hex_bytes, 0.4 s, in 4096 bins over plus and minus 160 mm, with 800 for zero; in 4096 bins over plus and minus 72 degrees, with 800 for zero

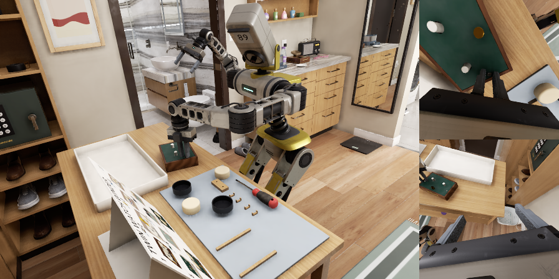R -159 252 1461, -63 68 -38, -72 -33 62, 110. L -149 530 981, 0 100 0, 91 0 -41, 16. Base. Camera 1408, -4 43 90, 100 8 0

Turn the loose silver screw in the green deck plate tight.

8008008008008008000007FE7FF7FC8008022C0D9B800800800
